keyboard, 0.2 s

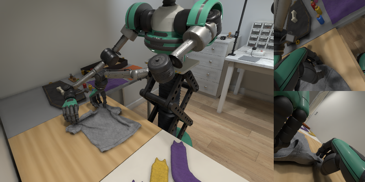R -347 543 654, 23 78 -59, 28 -63 -72, 19, tips 15 30 124, 21 65 125, 4 65 125, -12 62 121, -28 64 109. L -234 542 796, 20 97 -13, 81 -24 -53, 17, tips 15 -31 124, 21 -63 125, 4 -64 125, -12 -64 121, -28 -64 109. Base. Camera 1330, -2 50 87, 100 5 0

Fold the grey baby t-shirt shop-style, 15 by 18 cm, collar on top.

R> r1 w2 z3 little 0 2 0 L> d1 r2 s1 z3 thumb 0 -1 0 little 0 -1 0
